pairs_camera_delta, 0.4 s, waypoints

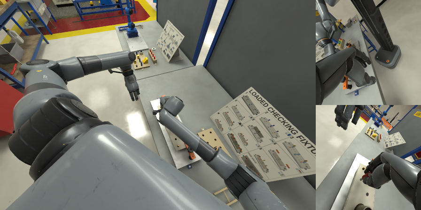R 38 26 717, 0 55 83, -18 -82 54, 10, tips 17 32 123, 24 58 125, 6 58 124, -14 42 56. L -163 -62 741, 0 55 84, -44 -75 49, 42, tips 17 -17 124, 26 -76 125, 6 -76 124, -13 -40 66. Base. Camera 728, 0 -55 -83

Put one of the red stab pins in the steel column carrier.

R: position x=-1 y=+5 z=+9 rotation rx=+0.1 ry=+0.0 rz=+0.0 grip=-10 thumb thumb_x=+2 thumb_y=+17 thumb_z=-6 index index_x=-1 index_y=-10 index_z=-4 middle middle_x=+0 middle_y=-8 middle_z=-4 ring ring_x=+0 ring_y=+0 ring_z=+0 | L: position x=+0 y=+0 z=+0 rotation rx=-0.2 ry=+0.0 rz=+0.3 grip=+1 thumb thumb_x=+0 thumb_y=+1 thumb_z=-1 index index_x=+0 index_y=+0 index_z=+0 middle middle_x=+0 middle_y=+0 middle_z=+0 ring ring_x=+0 ring_y=+0 ring_z=+0 | base forward=+0 left=+0 turn_left=+0.1
